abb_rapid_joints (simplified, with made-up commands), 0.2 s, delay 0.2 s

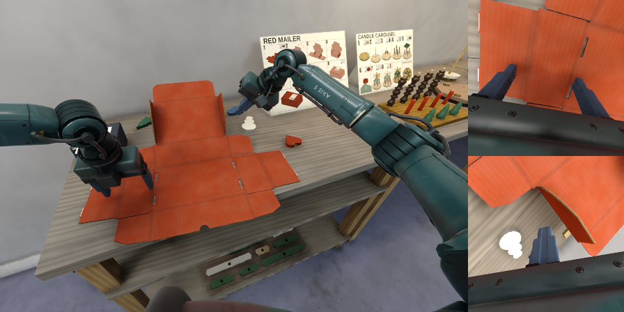R joints 73 37 -54 72 -100 69 -136, 662 -199 113, 48 45 -75, 15 80 58, 0. L joints 113 32 -121 103 -85 63 -116, 493 134 36, 20 -1 -98, -5 -100 0, 90. Torso joints 270. Base. Camera 111 -24 407, 74 -21 -64, -28 -96 0
T_ROB_R: MoveAbsJ [72.6,37.4,-53.8,72.0,-100.2,69.4,-135.6], v10, fine, tool0;
T_ROB_R: g_MoveTo 0.0;
T_ROB_L: MoveAbsJ [113.0,32.0,-120.7,103.0,-85.3,63.2,-115.5], v10, fine, tool0;
T_ROB_L: g_MoveTo 89.6;
Set_torso [269.7];
Set_base [0.0,0.0,0.0];

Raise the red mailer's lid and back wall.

T_ROB_R: MoveAbsJ [67.4,27.6,-45.7,44.9,-82.6,67.5,-152.9], v600, fine, tool0;
T_ROB_L: MoveAbsJ [108.8,33.5,-120.8,96.1,-80.1,65.8,-125.3], v150, fine, tool0;
Set_base [-0.1,0.0,0.0];
